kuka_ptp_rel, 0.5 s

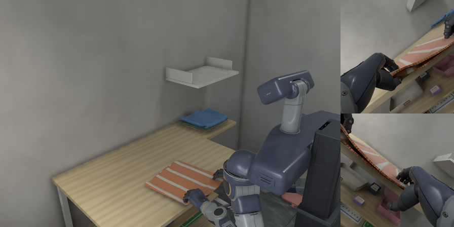R joints -24 -37 6 114 70 5 -66, 394 -122 788, 66 17 -74, 71 18 68, 70, tips 15 5 125, 21 90 125, 4 90 125, -12 90 122, -27 92 108. L joints -34 -37 6 121 113 15 -107, 390 104 820, 65 -16 -74, -72 18 -67, 3, tips 16 -40 122, 21 -58 125, 4 -58 125, -13 -55 121, -28 -57 109. Torso joints 517. Base. Camera -323 919 1735, 66 -64 -39, -70 -71 -3

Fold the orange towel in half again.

R: PTP_REL {A1 -2.29, A2 -1.11, A3 0.64, A4 0.28, A5 -0.28, A6 1.83, A7 1.16}
R: GRIP(67.1)
R: SET_middle({middle_x 0.7, middle_y -1.0, middle_z 0.0})
L: PTP_REL {A1 0.09, A2 -0.02, A3 -0.07, A4 0.02, A5 -0.07, A6 -0.02, A7 0.02}
L: GRIP(0.0)
L: SET_thumb({thumb_x -0.2, thumb_y -1.2, thumb_z -0.8})
L: SET_index({index_x 0.5, index_y 2.1, index_z -0.6})
L: SET_middle({middle_x -0.3, middle_y 1.7, middle_z 0.1})
L: SET_ring({ring_x 0.0, ring_y 1.7, ring_z 0.2})
L: SET_little({little_x 0.9, little_y 1.7, little_z 0.0})
